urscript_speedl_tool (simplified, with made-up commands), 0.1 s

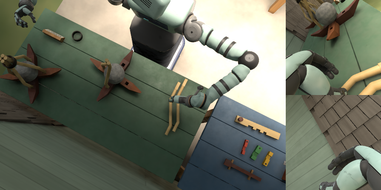R -523 968 503, 69 -11 -71, -66 -48 -57, 27, tips 13 20 105, 18 59 105, 3 59 105. L 182 1287 191, -4 100 4, 99 5 -11, 30, tips 12 -18 105, 17 -61 106, 3 -61 105. Base. Camera 1370, -1 99 17, 100 1 0

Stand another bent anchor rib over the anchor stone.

right: speedl(in_tool([0.001, 0.000, 0.004, 0.00, 0.00, 0.00]), a=5)
right: rq_move(171)
right: set_thumb([0.000, 0.000, 0.000])
right: set_index([0.000, 0.000, 0.000])
right: set_middle([0.000, 0.000, 0.000])
left: speedl(in_tool([-0.070, 0.057, 0.090, -0.10, -0.09, -0.20]), a=5)
left: rq_move(161)
left: set_thumb([0.000, 0.000, 0.000])
left: set_index([0.000, 0.000, 0.000])
left: set_middle([0.000, 0.000, 0.000])
set_base([0.000, 0.000, 0.00])
